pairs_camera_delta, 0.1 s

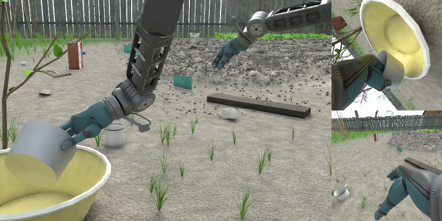R 201 -176 1269, -56 81 20, -1 -25 97, 96, tips 15 -12 123, 21 106 124, 4 106 125, -13 107 122. L -234 82 741, -45 43 -78, 77 -26 -59, 0, tips 16 -39 123, 23 -50 125, 5 -51 123, -12 -51 121. Base. Camera 509, 1 -96 -26

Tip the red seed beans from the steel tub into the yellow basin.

R: position x=+0 y=+0 z=+0 | L: position x=-11 y=+5 z=-1 rotation rx=-9.2 ry=+3.1 rz=-0.3 thumb thumb_x=-3 thumb_y=-31 thumb_z=-16 index index_x=-3 index_y=+16 index_z=-8 middle middle_x=-1 middle_y=+9 middle_z=-5 ring ring_x=+1 ring_y=+9 ring_z=-5 | base forward=+0 left=+0 turn_left=+0.0
